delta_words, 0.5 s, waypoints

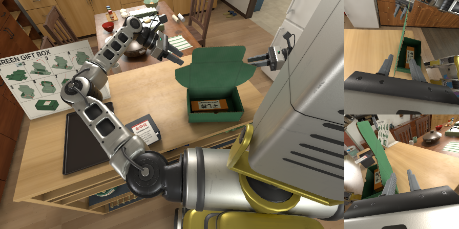R 333 477 618, -92 34 20, 23 2 97, 30. L 10 400 567, 79 61 0, 0 0 -100, 45. Base. Camera 662, -4 81 58, 100 5 0

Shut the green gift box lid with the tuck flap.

R away 3 L right 11 down 8 away 8 tipright 2 B500500500
